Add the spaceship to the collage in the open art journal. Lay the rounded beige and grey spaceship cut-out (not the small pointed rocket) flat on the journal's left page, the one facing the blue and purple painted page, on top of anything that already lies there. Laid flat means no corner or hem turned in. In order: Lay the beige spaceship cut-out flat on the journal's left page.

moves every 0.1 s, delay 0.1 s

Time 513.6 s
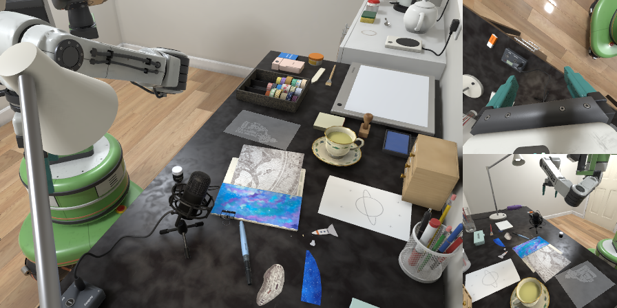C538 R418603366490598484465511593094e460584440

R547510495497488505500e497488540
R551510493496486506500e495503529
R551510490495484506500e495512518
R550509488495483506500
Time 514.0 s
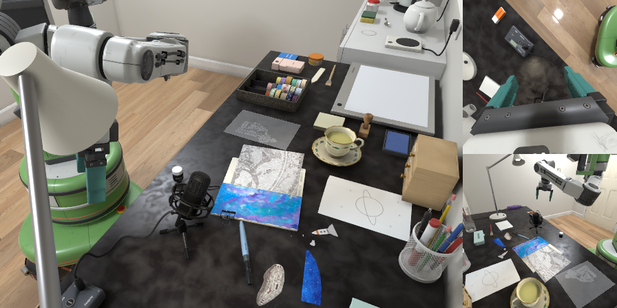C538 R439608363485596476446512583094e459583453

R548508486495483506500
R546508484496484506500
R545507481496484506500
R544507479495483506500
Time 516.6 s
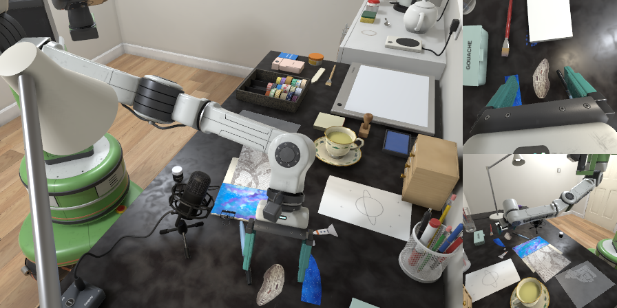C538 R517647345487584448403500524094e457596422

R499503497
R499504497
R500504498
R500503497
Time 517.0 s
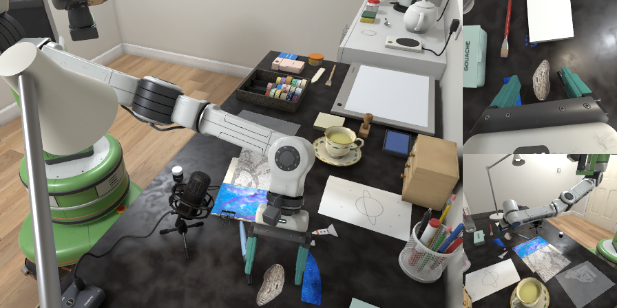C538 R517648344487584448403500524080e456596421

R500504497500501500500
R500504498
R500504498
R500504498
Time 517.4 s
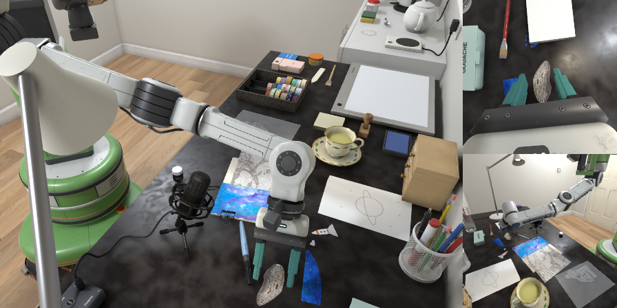C538 R517650343486584448403500525054e456596418

R500505498
R500505499500501500500
R500505499
R500504499
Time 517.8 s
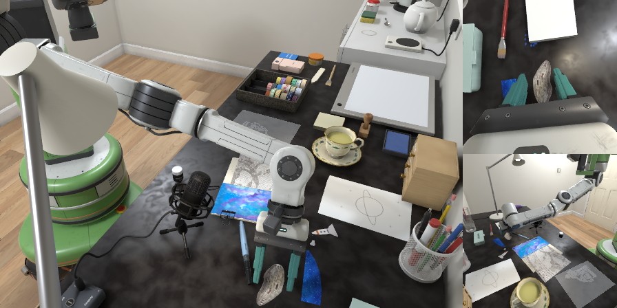C538 R517652342485584448403500526054e456596416

R500504500
R500505500
R500505500
R500505500
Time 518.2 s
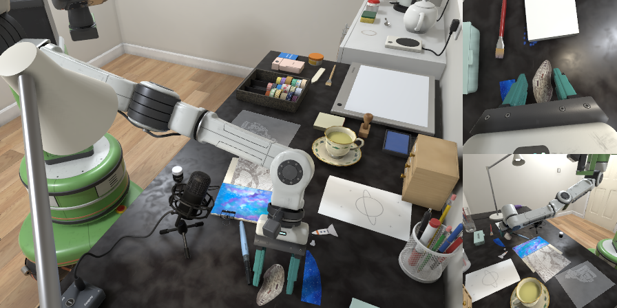C538 R517655342485584448403500526054e455596415

R499505500
R499505500
R500504500
R500500500
hold
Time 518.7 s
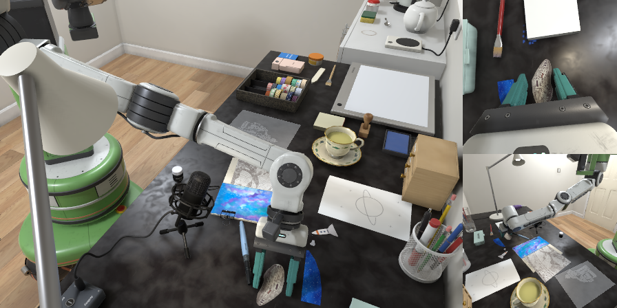C538 R517656342486584448403500526054e455597414

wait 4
R500502500
R500504500500500500478
R499505500
R499505500500500500500
hold
hold
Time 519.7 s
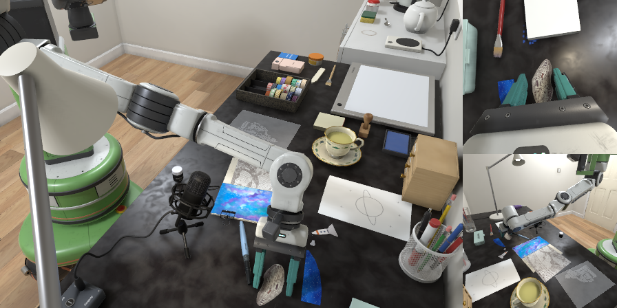C538 R517656342486584447403500526054e455597414

R499505500
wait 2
R499504500
R499500500
R498495500
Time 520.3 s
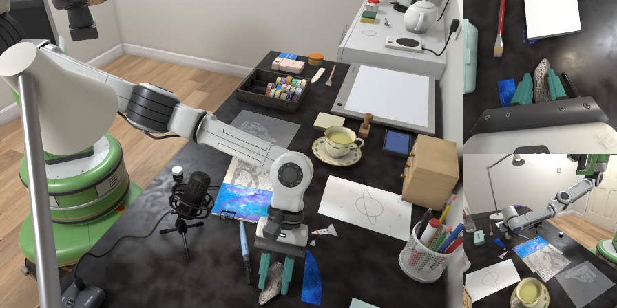C538 R518656342486584447403500526033e455597414

R499488500
R500481500
R500476500
R500474500
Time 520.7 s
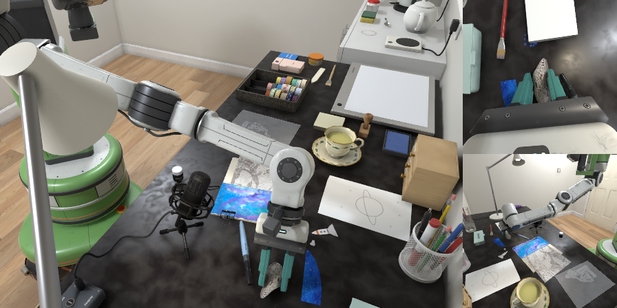C538 R517652342486584448404500526032e456596416

R500483500
R500494500
hold
hold
R501496511500497500500
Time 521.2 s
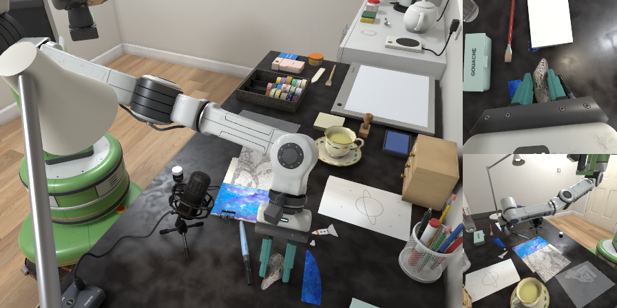C538 R517645342486584448403500526032e457594418

R502493523500493500500
R504491534500488500500
R504491539500484500500e498513552
R505491543500482501500
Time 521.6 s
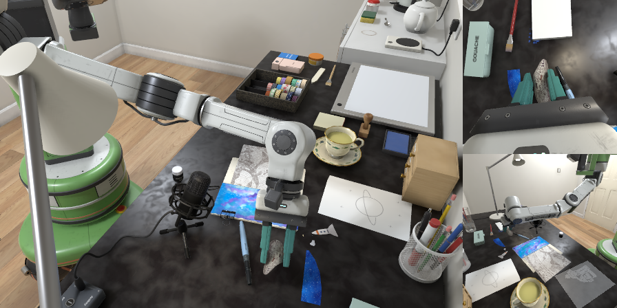C538 R519642352493584446401500513032e456599436

R505492543501481501500
R505494541501481500500
R504496539501481500500
R505497539500481501500
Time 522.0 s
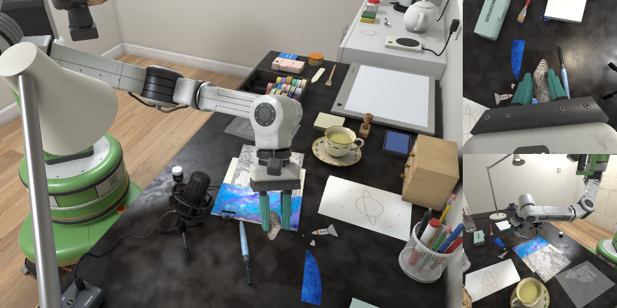C538 R520639368506585447401500489032e453603451

R505498538500480501500e488506532
R505498539501480500500e487504531
R504500539501481500500e487504528
R505502540501481501500
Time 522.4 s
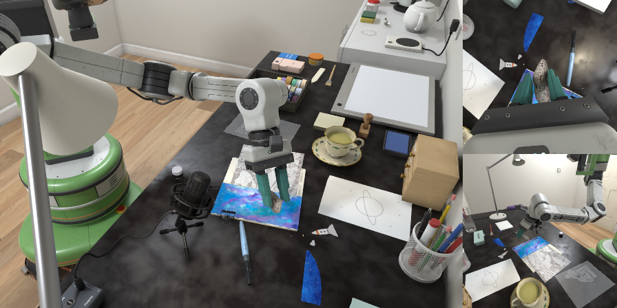C538 R522638385521585451408500460032e448606465

R505503542501481501500
R505505545501481500500
R504509547501481500500e482508524
R504515546500483500500e482508522
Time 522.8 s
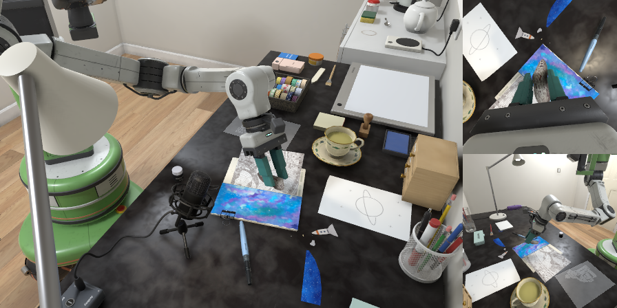C538 R525640405534585461425500433032e439610478

R504520542500487500500
R502523532501493500500
R501524520
R501521510
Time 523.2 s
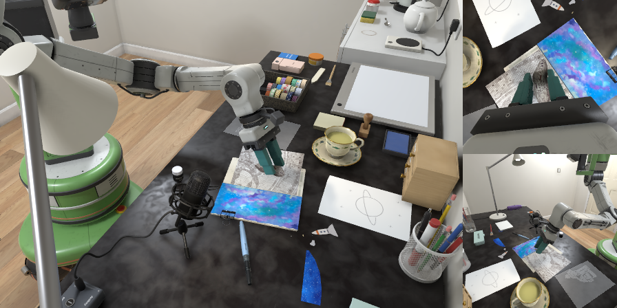C538 R526649421540586468437500422032e433615483

R500516504
R500508502500500500500
hold
hold
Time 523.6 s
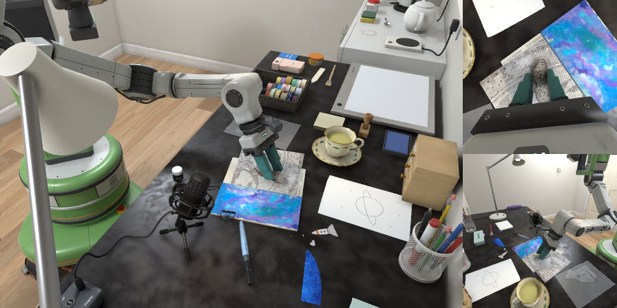C538 R526654423540586468437500423032e431617482

hold
R499499500500500500522
hold
R500500500
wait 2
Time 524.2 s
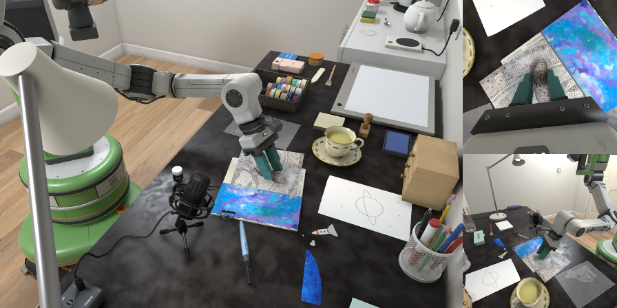C538 R526654423540586468437500422032e431617482

hold
hold
hold
hold
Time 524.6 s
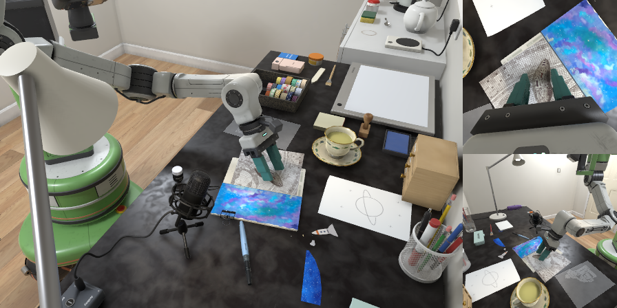C538 R526654423540586468437500422053e431617482

hold
R500496500500500500540
R500489501e503493504
R499480504e503489507
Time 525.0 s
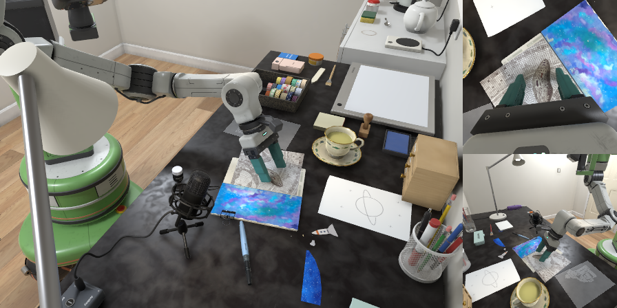C538 R526653423540586468437500422067e431617482

R499473508e502487509
R499468512e502485510
R498465517e501484512
R498465520e500484513
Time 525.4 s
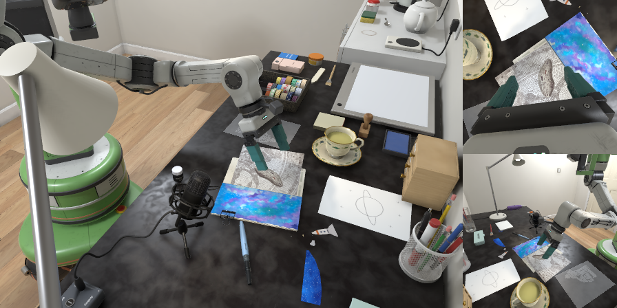C538 R526640428540586468437500422094e432610487

R498469520e499485512
R498474517
R498479515
R499487511
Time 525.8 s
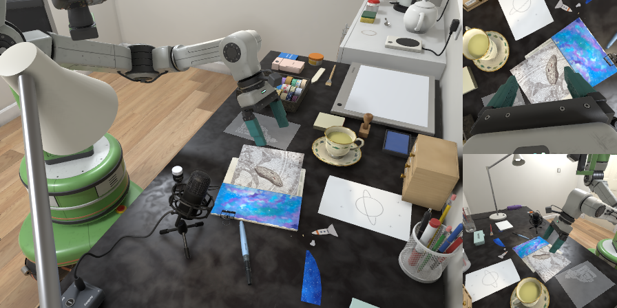C538 R525629435540586467437500422094e432605491

hold
hold
hold
hold
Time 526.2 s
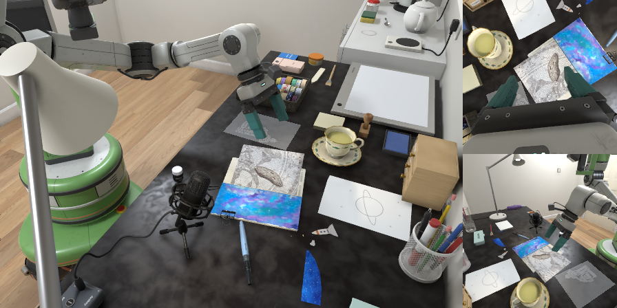C538 R525627437540586468437500422094e432604492

hold
hold
R500499500
hold
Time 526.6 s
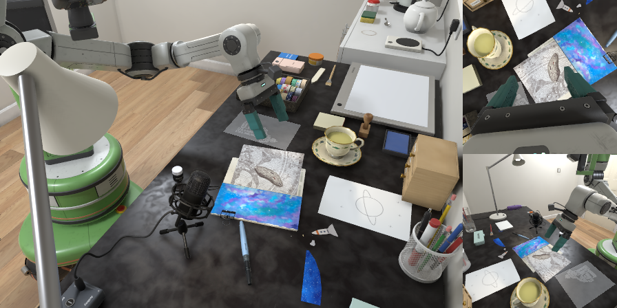C538 R525627437540586468437500422094e432604492

hold
hold
hold
hold
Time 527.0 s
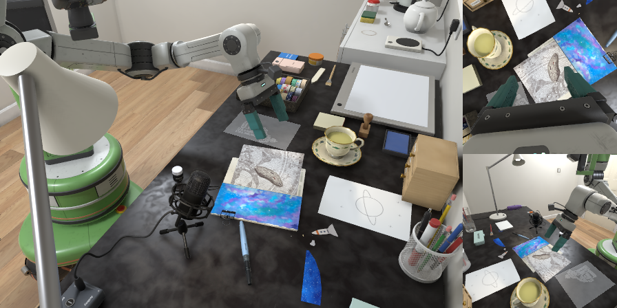C538 R525627437540586468437500422094e432604492

done
